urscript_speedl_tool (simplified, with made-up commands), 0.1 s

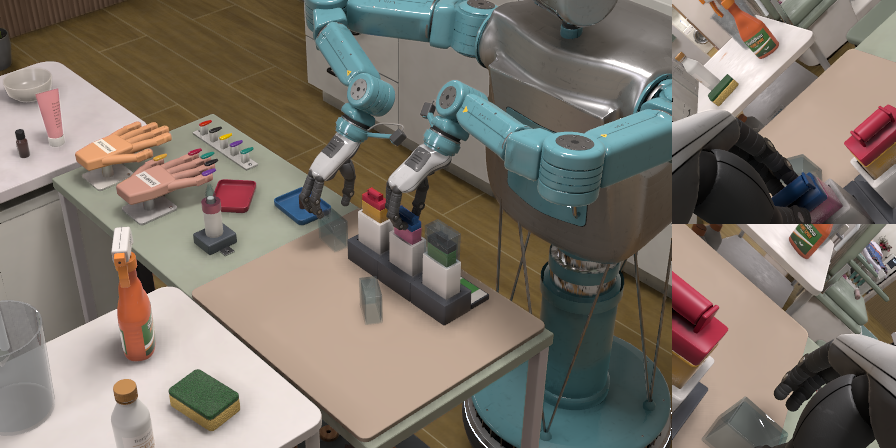R -44 1183 1752, 0 100 0, -83 0 -55, 45, tips 15 17 124, 21 77 125, 4 77 125. L 90 1120 1618, -2 100 3, 78 -1 62, 17, tips 14 -30 124, 21 -61 126, 4 -62 125. Base. Camera 1279, -2 57 82, 100 3 0

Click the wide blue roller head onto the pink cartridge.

right: speedl(in_tool([0.000, 0.000, 0.070, 0.00, 0.00, 0.00]), a=5)
right: rq_move(136)
right: set_thumb([0.000, 0.000, 0.000])
right: set_index([0.000, 0.000, 0.000])
right: set_middle([0.000, 0.000, 0.000])
left: speedl(in_tool([-0.008, -0.006, -0.002, 0.01, 0.00, -0.17]), a=5)
left: rq_move(250)
left: set_thumb([-0.010, 0.060, 0.030])
left: set_index([0.007, -0.043, 0.028])
left: set_middle([0.006, -0.028, 0.010])
set_base([0.000, 0.000, 0.00])
